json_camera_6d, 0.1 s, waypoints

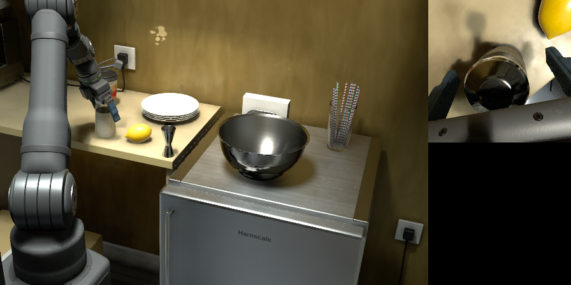R -338 -99 1756, 22 75 63, 65 37 -67, 110. Camera 1652, 4 -89 -45
{"arm": {"position": [-0.338, -0.099, 1.756], "rotation": [0.729, -0.554, 0.402, 0.648, 0.369, -0.666], "gripper": 0.110}}

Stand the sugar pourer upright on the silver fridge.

{"arm": {"position": [-0.337, -0.096, 1.757], "rotation": [0.729, -0.555, 0.401, 0.648, 0.369, -0.666], "gripper": 0.110}}
